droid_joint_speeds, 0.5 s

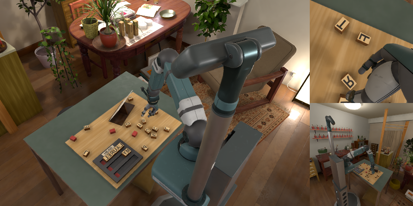R joints 27 58 102 17 85, 515 -189 76, 26 54 -80, -26 -76 -60, 26, tips 15 18 124, 16 76 126, 7 44 74. Torso joints 800. Base. Camera -179 559 1247, 45 -53 -72, -75 -66 3

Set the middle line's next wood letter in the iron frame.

[-0.04, -0.04, 0.35, -1.08, -1.74, 0.70, 0.000, 0.000, 0.000, 0.000, 0.000, 0.000, 0.000, 0.000, 0.000, 0.000, 0.000, 0.000, 0.000]
